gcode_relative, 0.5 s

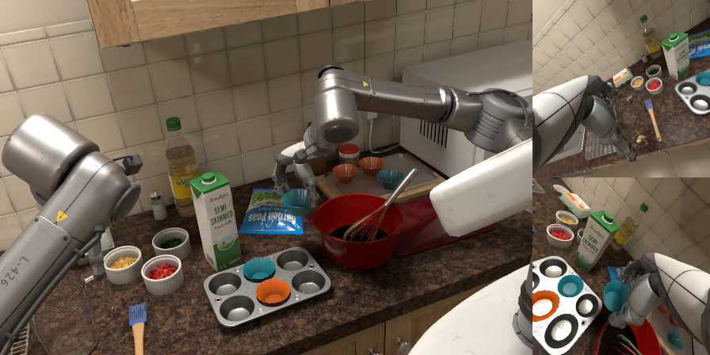R 638 -76 188, 1 -1 -100, 99 15 0, 68, tips 12 8 134, 26 92 136, 7 92 136, -11 44 67. L 543 341 311, 0 0 -100, -100 0 0, 104, tips 9 10 133, 25 -112 135, 7 -113 135, -11 -113 131. Base. Camera -110 371 735, 78 -39 -49, -50 -86 -10

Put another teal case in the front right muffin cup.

T1 G91 G1 X-68.4 Y33.9 Z-79.0 A0.0 B-0.1 C12.4 S65.3
